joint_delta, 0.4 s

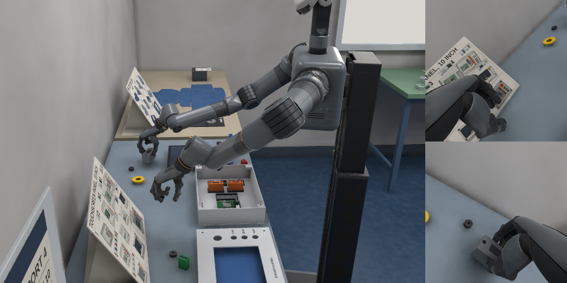R joints 44 17 -39 49 15 -48 44, 741 -171 59, 1 -1 -100, 100 -9 1, 31, tips 17 23 123, 26 71 124, 6 70 124, -13 40 60. L joints 44 91 -83 119 24 -34 82, 522 331 142, -1 0 -100, -100 -1 1, 30, tips 17 -23 123, 26 -70 125, 6 -70 125, -13 -40 67. Torso joints 760. Base. Camera 183 1589 928, 14 -90 -41, -99 -15 1

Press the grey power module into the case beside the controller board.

R495514511547503464494486t501508499i500494499m500495499r500501497 L499501500501499500501500t500501500i500500500r500500500 B500500500
